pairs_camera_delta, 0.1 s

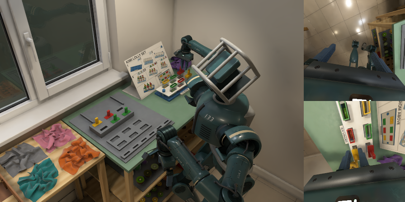R 231 -240 1911, -1 80 60, -73 -42 54, 24. L 53 290 1092, 0 80 60, -24 -58 78, 110. Base. Camera 1136, 0 -80 -60

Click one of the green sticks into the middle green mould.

R: position x=-40 y=+25 z=-26 rotation rx=-0.2 ry=+0.0 rz=+0.1 | L: position x=+0 y=+0 z=+0 | base forward=+0 left=+0 turn_left=+0.0
